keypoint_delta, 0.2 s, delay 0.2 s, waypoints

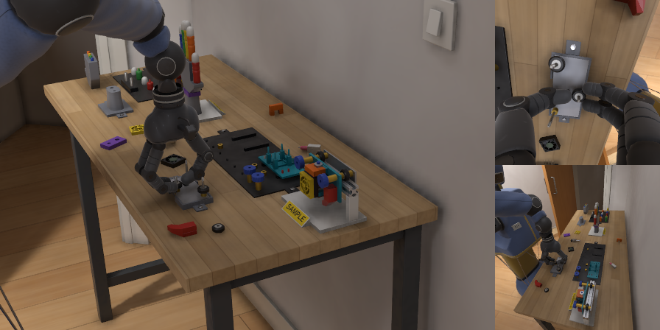R -177 735 1484, 0 100 0, -87 0 -50, 16, tips 0 -21 158, 15 17 160, -15 19 160. Base. Camera 759, -2 42 91, 100 5 0

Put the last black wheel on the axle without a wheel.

R499500500511500505493500495t500496500i500507500m500506500 B500500500
